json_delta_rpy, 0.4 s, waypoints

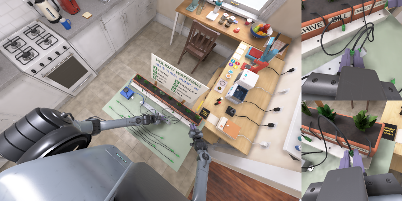R 478 -220 982, 66 38 -65, 50 -86 1, 11. L 382 20 976, 59 -49 -64, -64 -77 0, 11. Base. Camera 202 31 1891, 25 19 -95, 60 -80 0

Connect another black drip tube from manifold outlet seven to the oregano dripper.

{"right": {"position": {"x": 1.4, "y": 1.8, "z": -4.1}, "rotation": {"roll": 0.1, "pitch": -0.2, "yaw": -0.2}, "grip": 0.00}, "left": {"position": {"x": 0.5, "y": -0.6, "z": -2.6}, "rotation": {"roll": 0.2, "pitch": 0.2, "yaw": -0.1}, "grip": 0.00}}
